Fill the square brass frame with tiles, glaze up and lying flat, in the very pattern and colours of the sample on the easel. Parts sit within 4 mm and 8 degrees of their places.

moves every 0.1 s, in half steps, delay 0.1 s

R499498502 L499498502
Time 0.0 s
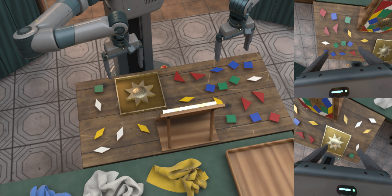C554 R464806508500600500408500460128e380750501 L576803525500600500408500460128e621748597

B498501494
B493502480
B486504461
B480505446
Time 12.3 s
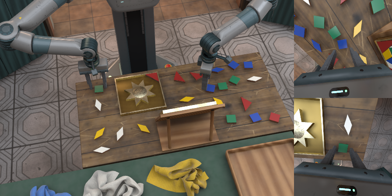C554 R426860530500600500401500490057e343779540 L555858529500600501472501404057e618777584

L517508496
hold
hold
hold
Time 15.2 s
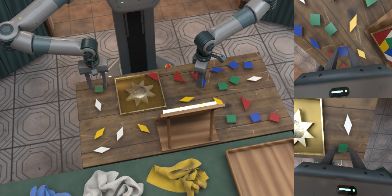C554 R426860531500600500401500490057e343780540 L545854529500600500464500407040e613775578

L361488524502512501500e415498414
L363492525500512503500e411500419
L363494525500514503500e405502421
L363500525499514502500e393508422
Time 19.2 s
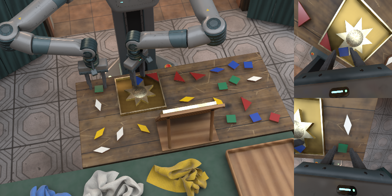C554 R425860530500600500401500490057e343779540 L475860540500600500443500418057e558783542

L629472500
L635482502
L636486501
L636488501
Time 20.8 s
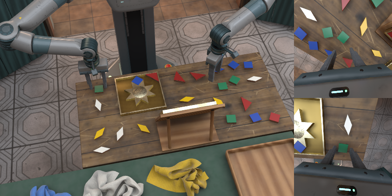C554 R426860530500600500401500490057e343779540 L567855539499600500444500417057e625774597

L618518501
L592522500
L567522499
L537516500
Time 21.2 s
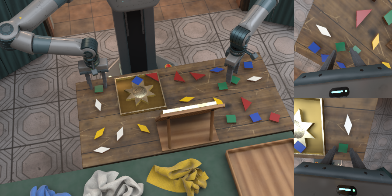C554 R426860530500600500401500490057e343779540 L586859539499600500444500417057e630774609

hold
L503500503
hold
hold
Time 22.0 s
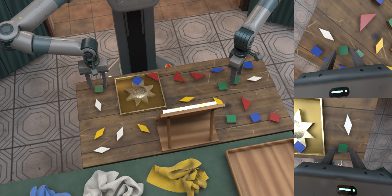C554 R426860530500600500401500490057e343779540 L589860539500600500445500417057e631775611

L497524500
hold
hold
hold
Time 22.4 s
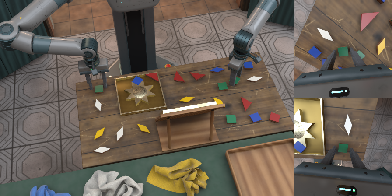C554 R426860530500600500401500490057e343779540 L589864538500600500445500417057e631776610

hold
hold
hold
L496498502
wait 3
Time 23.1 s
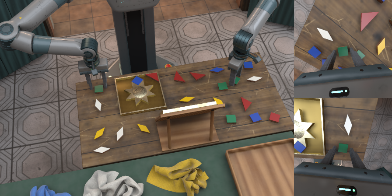C554 R426860530500600500401500490057e343779540 L589864539500600500445500417057e630777610

hold
L499498502500500500479
hold
hold
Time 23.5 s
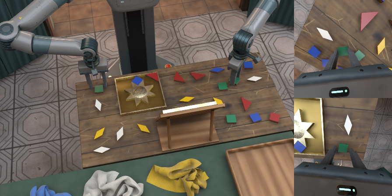C554 R426860530500600500401500490057e343779540 L589864539500600500445500417040e630777610

hold
L496482502498496499500
L486452501498488499500
L456436502500480500500
L413446500500474500500e482480450
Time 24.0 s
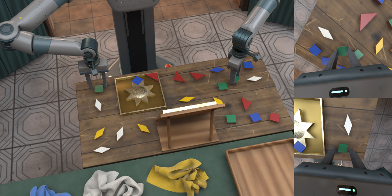C554 R426860530500600500401500490057e343779540 L588860539500600500448500415040e631776610

L378466501500472500500e470484424
L360480501500472500500
L355484500502472501500
L354488501502472501500
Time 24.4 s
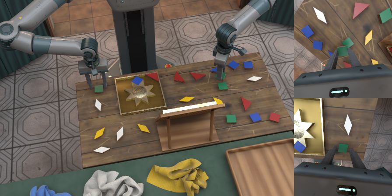C554 R426860530500600500401500490057e343779540 L568854538501600500463500407040e627773601

L356490503500472503500
L356492503499472502500e432500395
L357494501499472502500
L357496501500472500500
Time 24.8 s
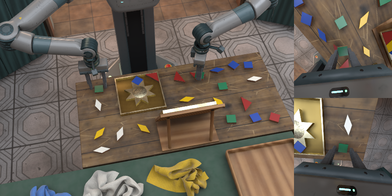C554 R426860530500600500401500490057e343779540 L543852538500600500479500402040e617773583

L357498501502472501500
L357500501499472502500
L357502501499472502500
L357506501499472502500
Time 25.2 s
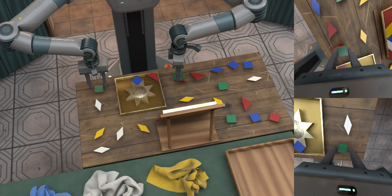C554 R426860530500600500401500490057e343780540 L518852538501600500495500400040e601774565

L361510502499472502500e379514420
L370516502499474502500
L388520502499478502500
L415524501499484502500
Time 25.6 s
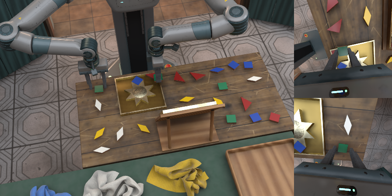C554 R425860530500600500401500490057e343779540 L495855538501600500512500401040e580777550

L446520501499490502500
hold
L492502503
L500498503
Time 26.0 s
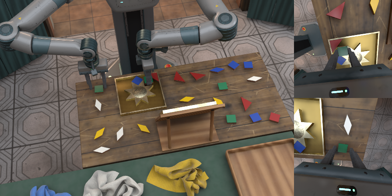C554 R425860530500600500401500490057e343779540 L485858538501600500518500402040e569780545

hold
hold
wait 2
L504498501
hold
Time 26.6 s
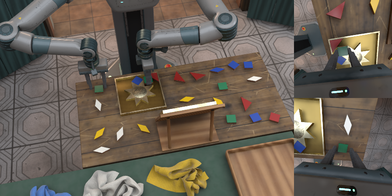C554 R425860530500600500401500490057e343779540 L485858538500600500518500402040e569780545

hold
L503498503
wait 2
L500508503
L500518503
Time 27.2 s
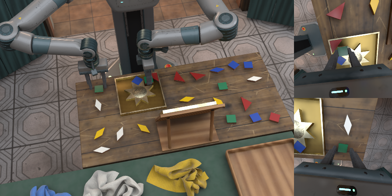C554 R425860530500600500401500490057e343779540 L486858538500600500518500402040e570780546

L500522503500498500500
L500516500
L500508500
hold
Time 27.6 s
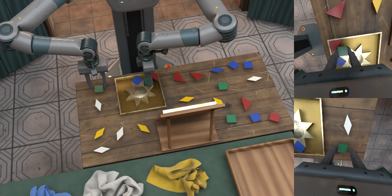C554 R426860530500600500401500490057e343779540 L486861538500600500518500402040e569783546

hold
hold
L502498501500500500510
L502498501500500500507
hold
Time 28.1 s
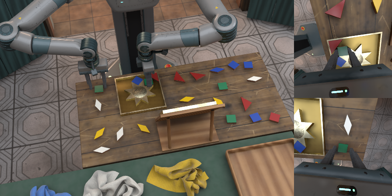C554 R425860530500600500401500490057e343779540 L486862538500600500518500402050e569783546

hold
L506496500500502500500
L531482485500508500500
L563466467500516500500
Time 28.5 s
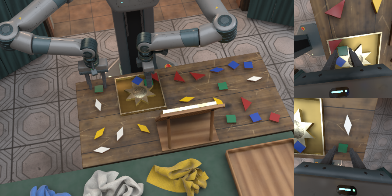C554 R425860530500600500401500490057e343779540 L486862538501600500518500402047e569783546

L588462452499520502500
L601468447499522502500
L605480445500522500500
L605488442500522500500
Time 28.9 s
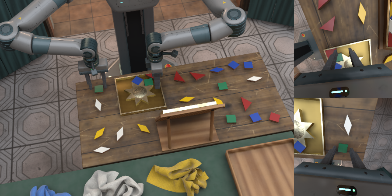C554 R426860530500600500401500490057e343779540 L498856531500600500508500400047e580778550

L605496442500522500500
L605502442500522500500e553492537
L599512445500520500500
L591518452498518499500
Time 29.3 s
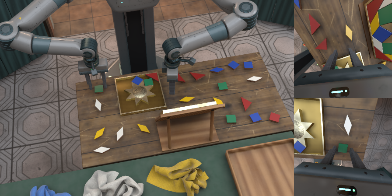C554 R426860530500600500401500490057e343779540 L516855520499600500495500400047e592777558

L571526463498514499500
L552524473498510499500
L529516485
hold
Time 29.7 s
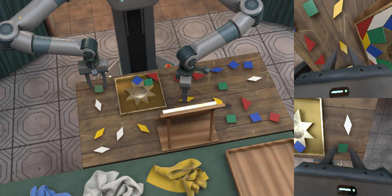C554 R426860530500600500401500490057e343778540 L529859513500600500485500401047e597778562

hold
hold
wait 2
L499498502
hold
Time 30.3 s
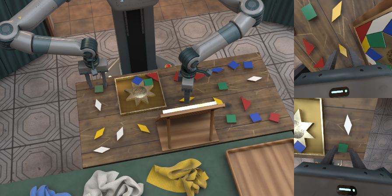C554 R426860530500600500401500490057e343778540 L531860512500600500485500401047e598778563

hold
hold
L499512502
L499522502
L499524502
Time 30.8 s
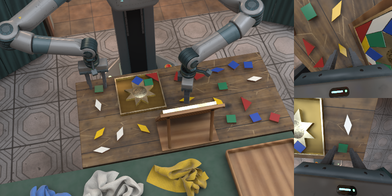C554 R426860530500600500401500490057e343778540 L530861512500600500485500401047e597778562

hold
hold
hold
hold
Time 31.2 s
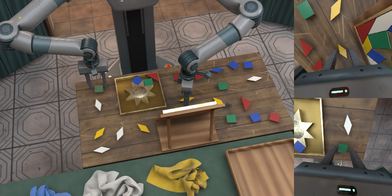C554 R426860530500600500401500490057e343778540 L530864512500600500485500401047e597780562

L500498503500500500477
hold
hold
hold
L489482509500504500500
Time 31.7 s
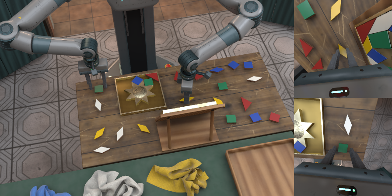C554 R426860530500600500401500490057e343778540 L530864512500600500485500401028e597780562

L469452524500512500496
L444436541500520500500
L419442557500524500500
L406464567500524500500
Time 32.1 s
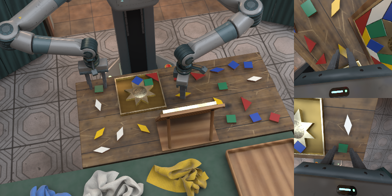C554 R426860530500600500401500490057e343778540 L524857516500600500477500403028e596777561

L400478570500524500500
L400486570502524501500
L400490570502524501500
L400496570502524501500e429498457
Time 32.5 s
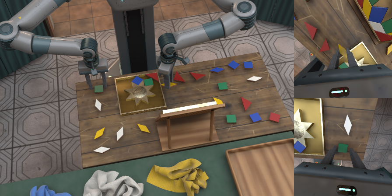C554 R426860530500600500401500490057e343778540 L507853527500600500464500407028e588775555

L399502572500524500500e421504456
L405508568500524500500e419510459
L410516565502522501500e422522465
L425522557502520501500e430522471
